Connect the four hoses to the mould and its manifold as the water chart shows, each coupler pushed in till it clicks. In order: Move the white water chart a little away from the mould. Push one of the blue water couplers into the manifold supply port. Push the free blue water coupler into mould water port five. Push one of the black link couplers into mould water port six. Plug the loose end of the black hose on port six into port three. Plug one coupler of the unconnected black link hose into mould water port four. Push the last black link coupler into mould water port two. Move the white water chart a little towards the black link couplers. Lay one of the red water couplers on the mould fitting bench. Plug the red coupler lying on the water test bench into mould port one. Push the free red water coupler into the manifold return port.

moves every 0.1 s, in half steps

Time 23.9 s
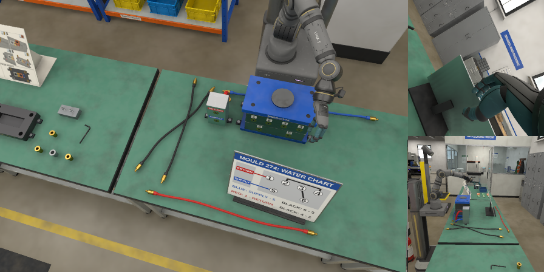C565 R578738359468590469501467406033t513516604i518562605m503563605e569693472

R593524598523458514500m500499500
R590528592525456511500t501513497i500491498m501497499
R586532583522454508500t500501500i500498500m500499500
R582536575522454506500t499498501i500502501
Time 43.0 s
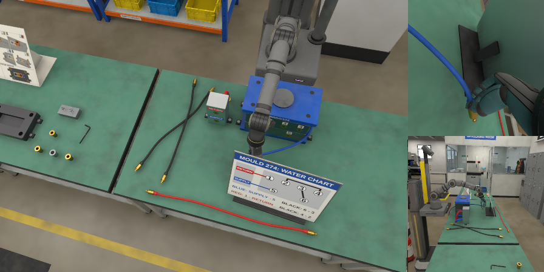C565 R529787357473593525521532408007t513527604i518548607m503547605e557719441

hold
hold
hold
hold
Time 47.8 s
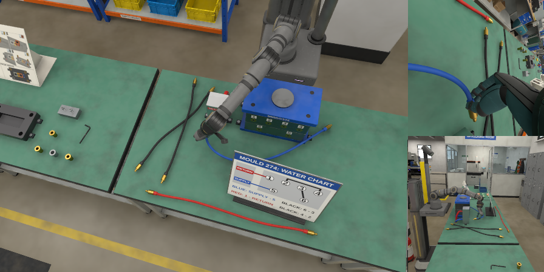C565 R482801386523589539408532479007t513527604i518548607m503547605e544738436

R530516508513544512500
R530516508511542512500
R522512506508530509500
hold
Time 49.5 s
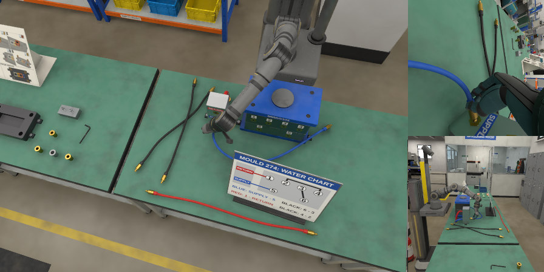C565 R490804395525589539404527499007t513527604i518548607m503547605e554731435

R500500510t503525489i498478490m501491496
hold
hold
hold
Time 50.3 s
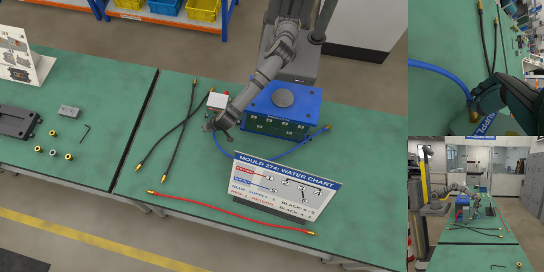C565 R491804396525589539404527499006t514528604i519548607m503547605e555729435

R505502527t504534482i496471485m501487494
R506502529
R505502526
R505504526
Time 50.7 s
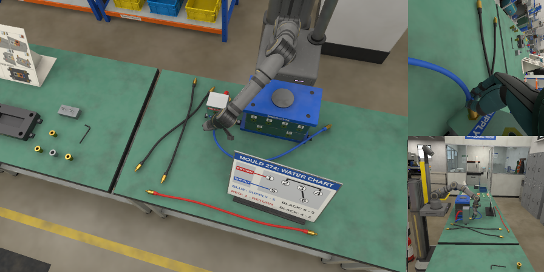C565 R491803398524589538404527498007t515529604i520549607m507548606e556727436

R505504527
hold
R505506527
R505506526
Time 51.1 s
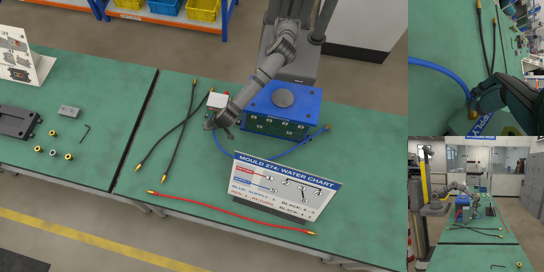C565 R491803398524589538404527498007t516529604i520550607m507548606e557725437

R503506514
R500506502
R500506500
hold
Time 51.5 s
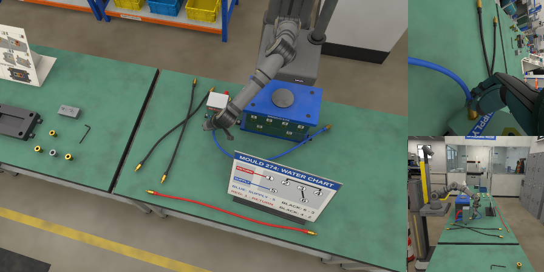C565 R491803398524589539404527499007t516529604i520549607m507548606e556727436

hold
R501504504
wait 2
R500504500
R499504496
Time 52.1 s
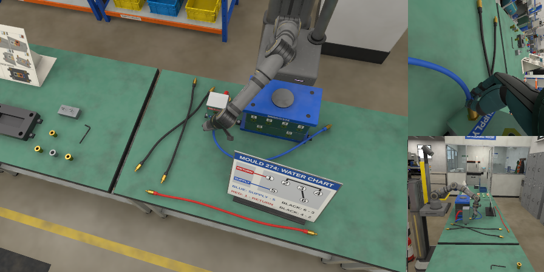C565 R491804398525589539404527499007t516529604i519549607m507548606e556728436

R499504494
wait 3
R500500498500500500500
hold
hold
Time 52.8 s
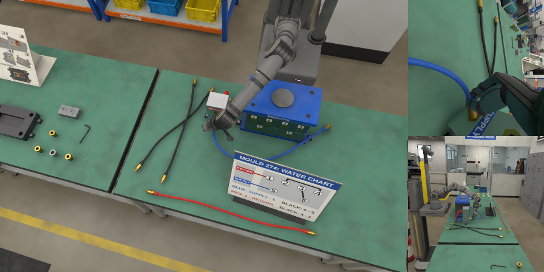C565 R491804397525588540404527499007t515529604i519549607m507548606e555729435

hold
R500500500
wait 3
Rt502533483i496472486
Rt501530486i497474488m497488493
Rt499515494i498489495m497496496
Rt498499499i499503498m498506499
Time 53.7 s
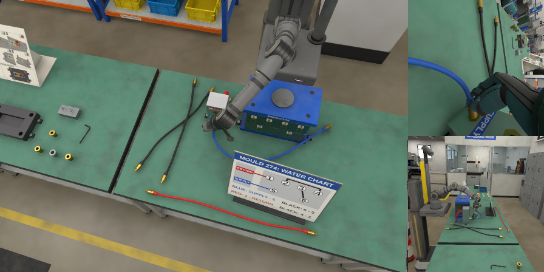C565 R491804397525588540404527499008t514528604i518550607m504548605e555729435

Rt499494500i500509499m500509500
Rt499493500i499508498m500509500
Rt499494501i499505498m500505500
Rt499497500i500501499m500501500
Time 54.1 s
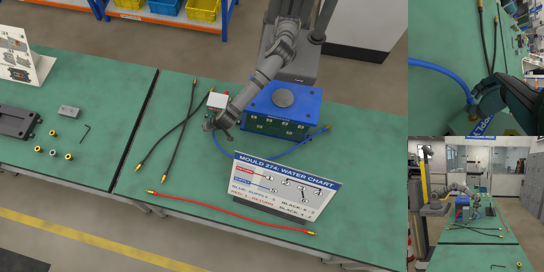C565 R491804397525588540404527499023t513522604i517557605m504557605e555729435

Rt500500501i500499500
Rt500501500
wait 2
R491476487t500496500i500503500m500504500
R485454474498500500500i500504500
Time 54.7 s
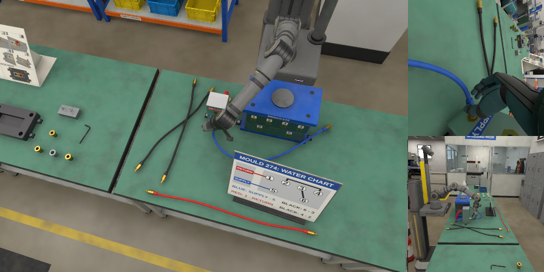C565 R490802396525588540404527499024t513521604i518558605m504558605e555729435

R484438469495504503500
R490440471489506504500m500502500
R517452472479512508500
R545468471469518510500
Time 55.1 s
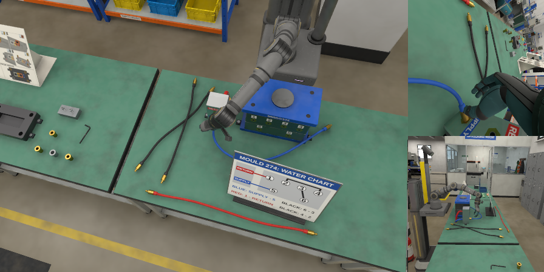C565 R490793391523592532403524501029t513519604i518560605m504561605e554728436

R580484464467520509500
R606494459468520504500
R620502458474516501500
R626506457479514498500
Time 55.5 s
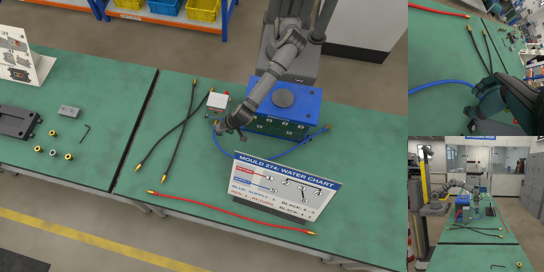C565 R507792384523597512403522508029t513519604i518560605m504561605e565719439

R628510458483512497500
R628510458487512494500
R628510458489512494500
R628510458491510494500
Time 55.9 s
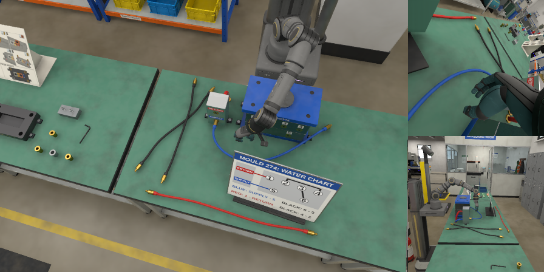C565 R528794376526597503404525512029t513519604i518560605m504561605e575716440

R628508458493510493500
R629508460495510493500
R629506460496510493500
R629506462496510493500
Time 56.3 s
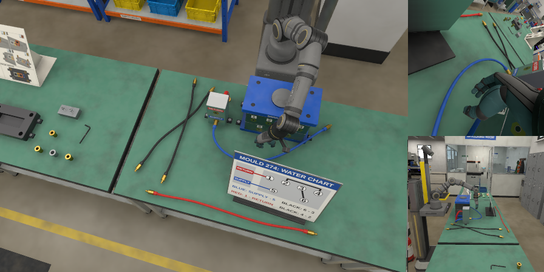C565 R550795369529596498406529517029t513519604i518560605m504561605e583718440

R629504464498510492500
R630504466500510490500
R631502470502512489500
R631502474502514491500
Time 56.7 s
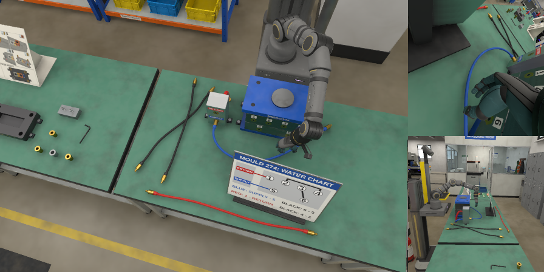C565 R572796364534594496409533523029t513519604i518560605m504561605e589723438

R633498482505516493500
R635496490509520492500
R633494504511524494500
R627492522515530495500
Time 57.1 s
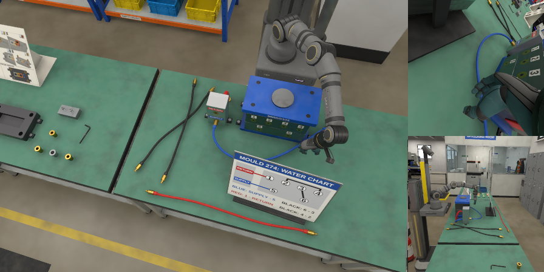C565 R594795362536593496413535535029t513519604i518560605m504561605e593731435

R609490548518534498500
R587490566521538504500
R561490582522540508500
R542492589521542512500
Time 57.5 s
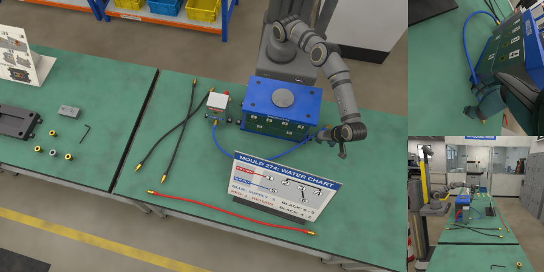C565 R609794373533594499422528557029t513519605i518560605m504561605e599733436

R527494595519540515500
R515496595520540516500
R509496594518540519500
R503498585516538521500
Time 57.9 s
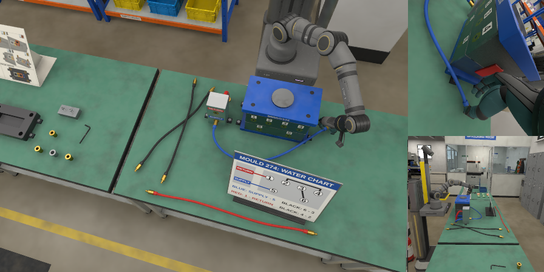C565 R612794388524597502436514575029t513518605i518560605m504561605e604725443

R500498561511526516500
R496500533508514509500
R496498513
hold
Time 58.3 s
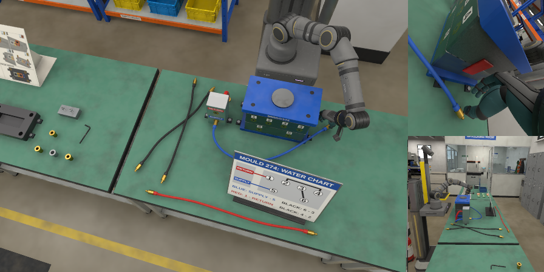C565 R612794394519598504442508581029t513518605i518560605m504561605e605722446

hold
hold
R505528503499494504500e519516502
R511556506496488509500
R516580507496488509500
